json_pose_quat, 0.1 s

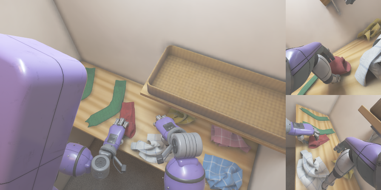R 380 -131 963, 0 0 -100, 65 76 0, 96, tips 15 -12 123, 21 106 124, 4 107 125, -13 107 122. L 373 52 829, 52 9 -85, -83 -15 -53, 45, tips 15 -18 124, 21 -78 125, 4 -78 125, -13 -79 122. Base. Camera 132 -212 1748, 42 26 -87, 44 -90 -5
{"right": {"position": [0.380, -0.131, 0.963], "rotation": [0.001, -0.344, -0.939, 0.000], "gripper": 0.096, "thumb": [0.015, -0.012, 0.123], "index": [0.021, 0.106, 0.124], "middle": [0.004, 0.107, 0.125], "ring": [-0.013, 0.107, 0.122]}, "left": {"position": [0.373, 0.052, 0.829], "rotation": [0.210, -0.739, 0.615, -0.178], "gripper": 0.045, "thumb": [0.015, -0.018, 0.124], "index": [0.021, -0.078, 0.125], "middle": [0.004, -0.078, 0.125], "ring": [-0.013, -0.079, 0.122]}, "base": [0.000, 0.000, 0.000]}

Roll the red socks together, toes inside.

{"right": {"middle": [0.004, 0.106, 0.125]}, "left": {"position": [0.373, 0.052, 0.825], "rotation": [0.210, -0.739, 0.615, -0.177], "gripper": 0.042, "thumb": [0.015, -0.021, 0.124], "index": [0.021, -0.075, 0.125], "middle": [0.004, -0.076, 0.125], "ring": [-0.013, -0.074, 0.122]}}
